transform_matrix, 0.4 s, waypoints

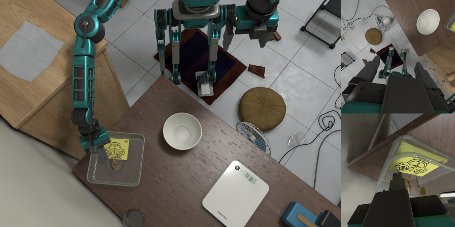R 652 -434 33, 50 13 -86, -40 91 -10, 1. L 438 51 408, 0 0 -100, 0 -100 0, 94. Camera 850 -195 1024, -33 3 -94, 9 100 0
right matrix: -0.770 -0.399 0.498 0.652 -0.390 0.912 0.127 -0.434 -0.505 -0.097 -0.858 0.033; gripper: 0.001
left matrix: 1.000 0.001 0.001 0.438 0.001 -1.000 -0.001 0.051 0.001 0.001 -1.000 0.408; gripper: 0.094

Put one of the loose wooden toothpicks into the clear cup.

right matrix: -0.581 -0.590 0.560 0.644 -0.667 0.740 0.088 -0.428 -0.466 -0.322 -0.824 0.075; gripper: 0.000
